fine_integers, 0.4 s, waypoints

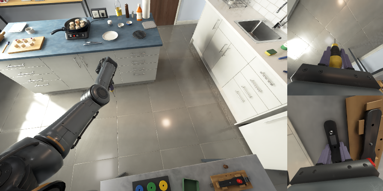R 301 -596 14, 0 1 -100, 81 59 0, 31. L 542 513 193, -2 -2 -100, -30 -95 2, 30. Base. Camera 218 31 962, 44 24 -87, 48 -88 0
30124,-59578,1358,-14225,-27956,-69,3062,54157,51302,19287,30848,-4673,-218,2984,0,0,0

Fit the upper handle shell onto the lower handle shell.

30159,-59543,4403,-14230,-27952,-73,10,54173,51314,19347,30848,-4673,-217,22,4,3,2
